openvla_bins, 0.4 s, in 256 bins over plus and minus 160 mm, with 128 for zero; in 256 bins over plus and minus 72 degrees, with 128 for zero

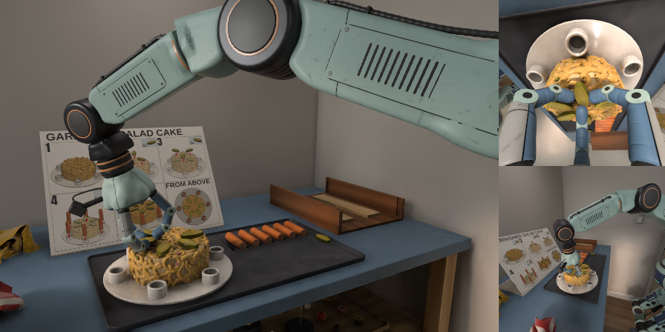R -189 145 697, 29 91 30, 10 -34 94, 20, tips 0 -20 133, 17 10 132, -13 8 131. Base. Camera 352, 1 -98 -19

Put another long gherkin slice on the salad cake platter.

128 128 128 128 128 128 57 128 121 129 134 132 129 122 132 128 128 128 128
